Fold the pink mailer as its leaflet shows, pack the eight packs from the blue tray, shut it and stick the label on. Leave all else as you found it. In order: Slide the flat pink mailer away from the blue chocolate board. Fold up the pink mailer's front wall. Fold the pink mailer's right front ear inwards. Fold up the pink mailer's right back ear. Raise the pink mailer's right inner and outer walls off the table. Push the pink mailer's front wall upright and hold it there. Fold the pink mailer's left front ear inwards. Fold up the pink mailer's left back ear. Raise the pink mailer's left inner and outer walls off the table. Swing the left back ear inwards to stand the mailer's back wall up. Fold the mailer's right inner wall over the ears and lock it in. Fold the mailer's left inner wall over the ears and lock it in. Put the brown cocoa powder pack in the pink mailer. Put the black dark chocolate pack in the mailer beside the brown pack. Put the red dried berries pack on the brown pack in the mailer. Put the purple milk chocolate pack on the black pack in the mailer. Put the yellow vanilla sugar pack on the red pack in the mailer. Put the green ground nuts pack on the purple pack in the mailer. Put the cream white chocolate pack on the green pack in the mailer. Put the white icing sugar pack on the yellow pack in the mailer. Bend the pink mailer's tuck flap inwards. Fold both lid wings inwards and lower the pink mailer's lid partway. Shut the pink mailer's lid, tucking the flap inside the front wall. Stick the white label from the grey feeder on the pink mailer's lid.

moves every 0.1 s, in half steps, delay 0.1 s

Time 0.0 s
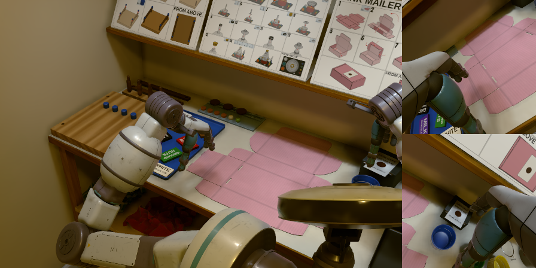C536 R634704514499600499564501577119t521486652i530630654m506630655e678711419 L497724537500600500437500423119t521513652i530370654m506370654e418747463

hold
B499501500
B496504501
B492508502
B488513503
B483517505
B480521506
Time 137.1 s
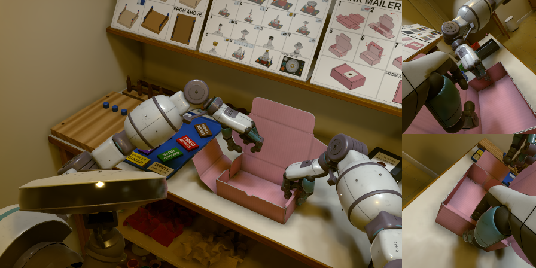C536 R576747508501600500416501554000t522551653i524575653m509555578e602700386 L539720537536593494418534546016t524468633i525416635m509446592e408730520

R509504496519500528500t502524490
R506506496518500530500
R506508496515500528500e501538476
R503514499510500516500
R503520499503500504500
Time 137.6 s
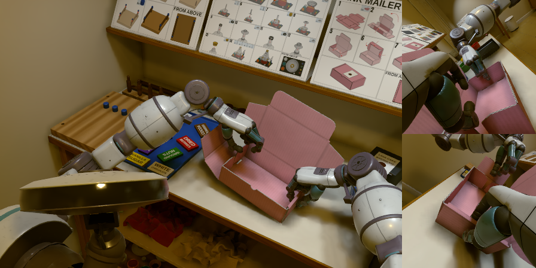C536 R577748507476596516420471552000t522551653i524575653m509556578e603710378 L540720537536593494418534547016t524468633i525416635m509446592e409730520

R500518500
R499518502
hold
R499518502497500501500
Rt502521492i502485495m500500501
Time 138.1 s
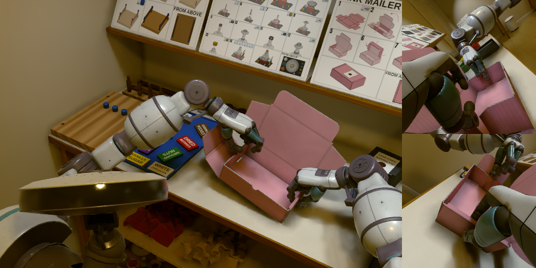C536 R577748507476595517420470552000t522551653i524575653m509556578e603711378 L539720537536593494418534547016t524468633i525416635m509446592e409730520

R497522501496500498500t501517494i501489497
R496526503494500495500t501514495i501492498
R496530503492500494500t501513495i501493498
R496534503492500494500t500511496i501494498
R496538503494500495500t500510497i501495499
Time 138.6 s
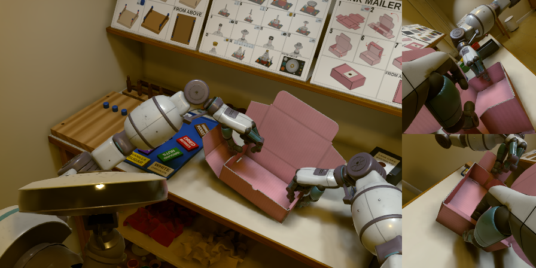C536 R577748507479597515419475553000t522552653i524576653m509557576e603710378 L539720537536593494418534547016t524468633i525416635m509446592e409730520

R496542503494498495500t500509497i501495499
Rt500508497
Ri500495499
hold
Rt500507498
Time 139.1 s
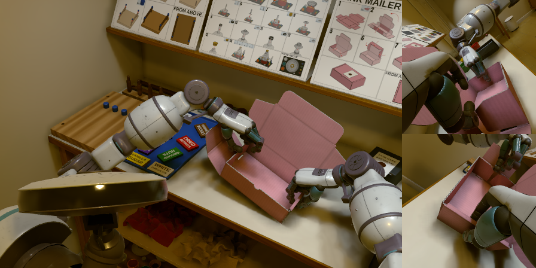C536 R578749507482597513418478553000t522552652i524577654m509556574e603709379 L539720536536593494418534547016t524468633i525416635m509446592e409730520

R494536504494500499500t500506498i500497499
R494536504493500496500t500504499i500498500
Rt500503499i500499500
R494534504493498496500i500500501m500499506
R494534504492498494500t500502499m500499507
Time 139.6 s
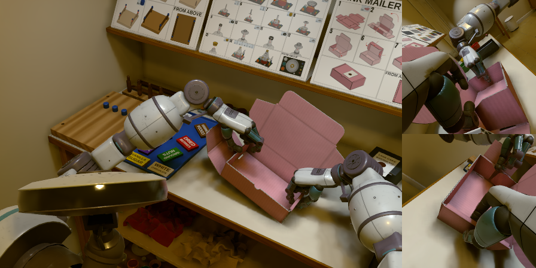C536 R577749507484598512418480554000t522551653i523578654m509556574e603709379 L539720537536593494418534547016t524467633i525416635m509446592e409730520

R495532504492500494500i500501500m500499508
R495530504493500496500m500499509
Rt500502500m500499510
hold
Rm499500510
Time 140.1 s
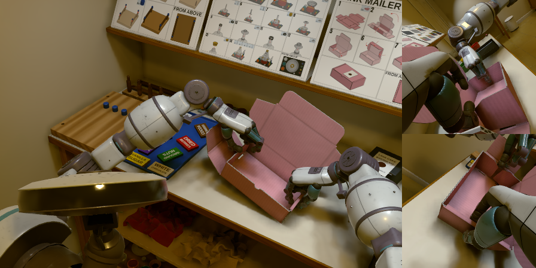C536 R577750507488599509417485554000t522550653i523579654m509555576e603707381 L539720537536593494418534547016t524467633i525416635m509446592e409730520

R496532503 Lt500501500
Rt500503499
R496526503t500504499i500499500m500500508
R496520503i500498500e499498506
R496514503m500500507
R496510503m500500506
R496508503496500500500t500506498i500498499
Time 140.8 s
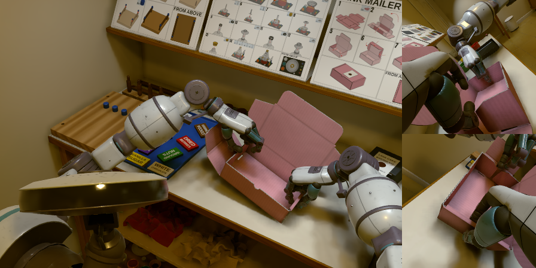C536 R577749507488599509417485554000t522550653i523578654m509555579e603706381 L539720537536593494418534547017t524468633i525416635m509446592e409730520

R495508504495502497500
R495508504495502497500m500500504
R495508504496502495500i500499500
R495508504496502495500
R495506504495502497500
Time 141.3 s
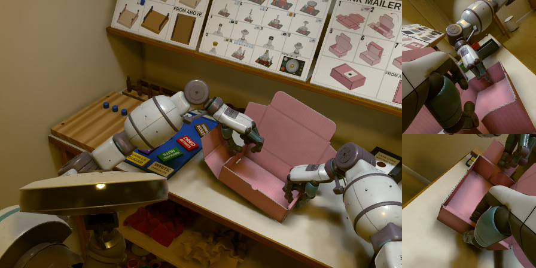C536 R576748508491599506418489556000t522550653i524577654m509555580e603704382 L539720537536593494418534547017t524468633i525416635m509446592e409730520

R495506504496504498500
R495506504496504498500
R496506503496502495500
R495504504496502495500
R495504504494502495500
